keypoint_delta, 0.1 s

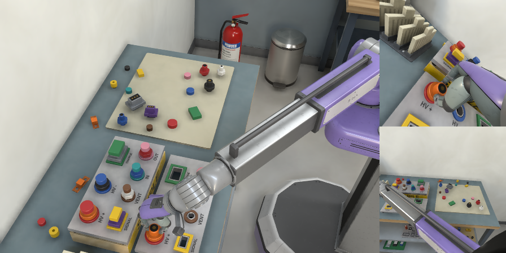R -94 1023 577, 1 100 0, -97 1 25, 8, tips 16 25 121, 16 64 123, 7 32 70, -8 29 64, -17 31 57. Base. Camera 1086, 1 72 69, 100 -1 0

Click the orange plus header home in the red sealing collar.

R500513499494500502509500499t502518495i502484496m500500500r500500499l500500501 B500500500
